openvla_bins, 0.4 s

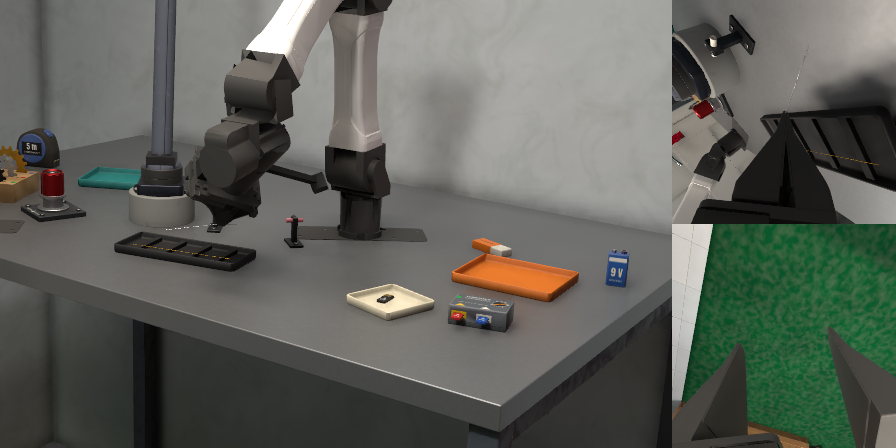R -531 -28 1284, -7 94 32, 100 6 4, 75. L -157 -5 1568, -58 51 64, 12 82 -56, 0. Camera 1263, 4 -96 -27

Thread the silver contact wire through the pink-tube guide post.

128 128 128 128 128 128 255 135 128 133 163 108 124 0
